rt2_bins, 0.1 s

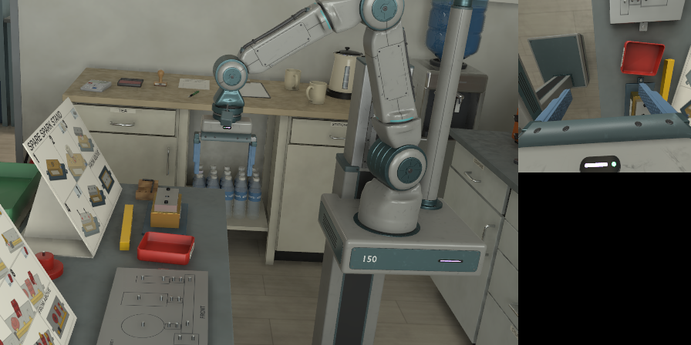R 96 -420 216, 0 0 -100, 0 -100 0, 110. Base. Camera 1530 -540 734, -93 13 -34, 11 99 9

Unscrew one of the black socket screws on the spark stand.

0 128 128 128 128 128 128 0 109 128 126
